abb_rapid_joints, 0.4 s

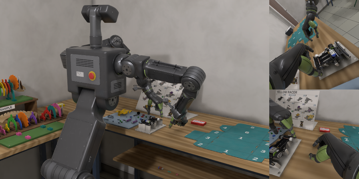R joints 14 87 -70 119 -63 -20 172, 342 -294 46, 20 56 -81, 98 -14 14, 17, tips 15 24 124, 15 69 126, 6 43 74, -10 40 66, -21 39 59. L joints 106 -14 -145 86 34 11 73, 384 -147 74, 1 -1 -100, 7 100 -1, 57, tips 15 3 125, 15 -96 126, 6 -43 74, -10 -40 66, -21 -39 60. Torso joints 458. Base. Camera -1182 -1092 664, 80 56 -23, 57 -82 0
T_ROB_R: MoveAbsJ [13.7,87.3,-70.2,119.4,-63.3,-20.2,172.3], vmax, fine, tool0;
T_ROB_R: g_MoveTo 16.8;
T_ROB_R: Set_thumb [15.1,24.4,124.4];
T_ROB_R: Set_index [15.3,69.3,125.7];
T_ROB_R: Set_middle [6.1,43.1,74.0];
T_ROB_R: Set_ring [-9.7,40.3,66.0];
T_ROB_R: Set_little [-21.4,39.3,59.4];
T_ROB_L: MoveAbsJ [106.2,-13.8,-145.0,86.3,34.0,11.3,73.2], vmax, fine, tool0;
T_ROB_L: g_MoveTo 57.3;
T_ROB_L: Set_thumb [15.1,2.5,124.7];
T_ROB_L: Set_index [14.9,-96.0,125.6];
T_ROB_L: Set_middle [6.2,-43.5,74.2];
T_ROB_L: Set_ring [-9.8,-40.2,66.2];
T_ROB_L: Set_little [-21.5,-39.1,59.8];
Set_torso [457.7];
Set_base [0.0,0.0,0.0];

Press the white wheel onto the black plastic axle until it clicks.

T_ROB_R: MoveAbsJ [13.7,87.4,-70.2,119.5,-63.3,-20.2,172.3], vmax, fine, tool0;
T_ROB_R: g_MoveTo 16.5;
T_ROB_R: Set_thumb [15.0,24.1,124.4];
T_ROB_R: Set_index [15.2,69.4,125.7];
T_ROB_R: Set_middle [5.9,43.7,73.5];
T_ROB_R: Set_ring [-9.8,40.3,66.2];
T_ROB_R: Set_little [-21.2,39.3,59.3];
T_ROB_L: MoveAbsJ [102.4,-12.8,-144.4,84.3,26.8,10.1,77.4], vmax, fine, tool0;
T_ROB_L: g_MoveTo 44.5;
T_ROB_L: Set_thumb [15.1,-3.8,125.3];
T_ROB_L: Set_index [14.9,-89.5,126.2];
T_ROB_L: Set_middle [6.2,-43.5,73.2];
T_ROB_L: Set_ring [-9.8,-40.2,64.8];
T_ROB_L: Set_little [-21.1,-39.3,59.1];
Set_base [-0.1,0.0,0.0];
